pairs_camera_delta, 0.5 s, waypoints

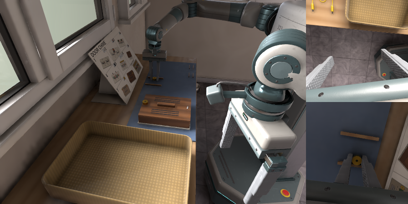R 9 -144 1154, 0 80 60, -99 -9 13, 25. L 187 146 432, 1 80 60, -6 -60 80, 128. Base. Camera 1351, 0 -80 -60

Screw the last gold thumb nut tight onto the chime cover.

R: position x=+10 y=-19 z=-44 rotation rx=+0.0 ry=-3.4 rz=-2.7 grip=-25 | L: position x=+0 y=+0 z=+0 | base forward=+0 left=+0 turn_left=+0.0
